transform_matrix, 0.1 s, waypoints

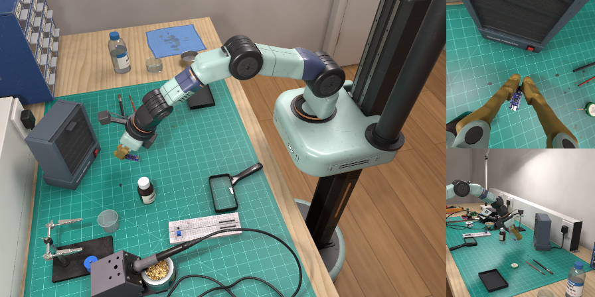R 560 -42 61, 49 -27 -83, -47 -88 0, 4. Camera 459 618 756, -17 -65 -74, -97 25 0
matrix: 0.730 -0.474 0.492 0.560 -0.390 -0.881 -0.269 -0.042 0.561 0.004 -0.828 0.061; gripper: 0.004

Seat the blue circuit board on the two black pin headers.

matrix: 0.733 -0.467 0.495 0.517 -0.389 -0.884 -0.257 -0.010 0.557 -0.004 -0.830 0.071; gripper: 0.000
